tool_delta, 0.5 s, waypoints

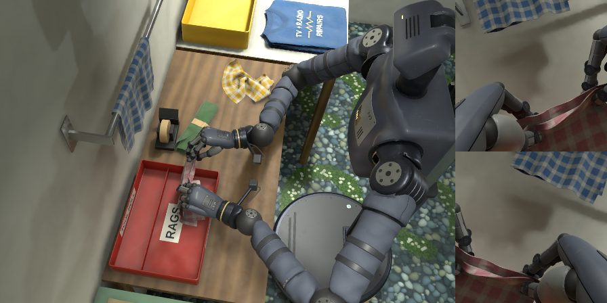R -71 1129 709, -72 64 -27, -68 -73 11, 0, tips 14 38 125, 24 51 126, 7 52 127, -10 43 56, -22 42 51. L -88 1143 604, -61 63 48, 68 73 -11, 0, tips 15 -38 126, 25 -50 126, 7 -53 127, -10 -43 55, -22 -42 51. Base. Camera 2099, 3 84 54, 100 -3 0

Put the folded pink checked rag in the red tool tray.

R464501588503500501500t502516494i498492497m499492496r500500500l500500500 L465498587497500498500t501484495i497507498m499509496r500500500l500500500 B500500500
